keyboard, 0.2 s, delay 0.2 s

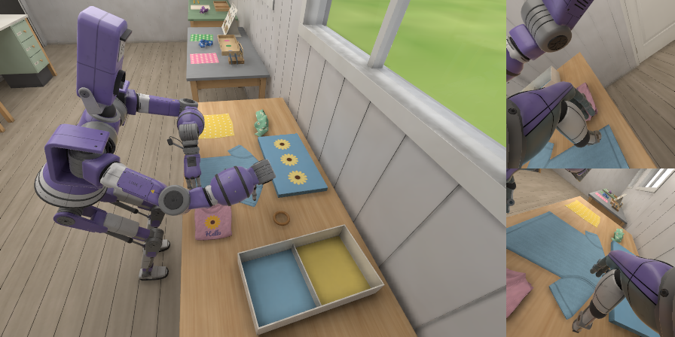R 27 750 653, 0 100 0, -11 0 99, 93, tips 15 -7 124, 21 100 125, 4 101 125, -12 102 122. L -228 759 668, 0 100 0, -19 0 98, 32, tips 15 -23 124, 21 -70 125, 4 -71 125, -12 -71 122. Base. Camera 841, 3 70 71, 100 -4 0

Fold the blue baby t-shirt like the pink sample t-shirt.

R> f6 x37 thumb 0 7 0 index 0 -7 0 middle 0 -8 0 ring 0 -8 0 L> f6 w1 x6 thumb 0 3 0 index 0 -2 0 middle 0 0 1
